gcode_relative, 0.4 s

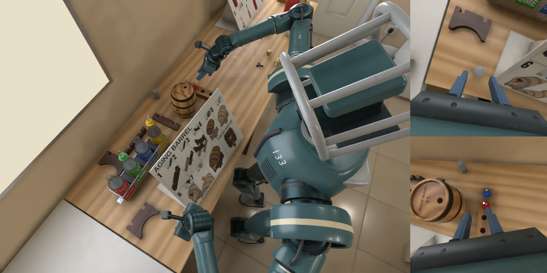R 403 -458 958, 51 -2 -86, -4 -100 0, 34. L 387 194 893, 36 -10 -93, -31 -95 -1, 48. Base. Camera 265 305 1766, 8 -47 -88, -99 -12 -3

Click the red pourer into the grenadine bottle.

T1 G91 G1 X1.4 Y-17.2 Z-35.2
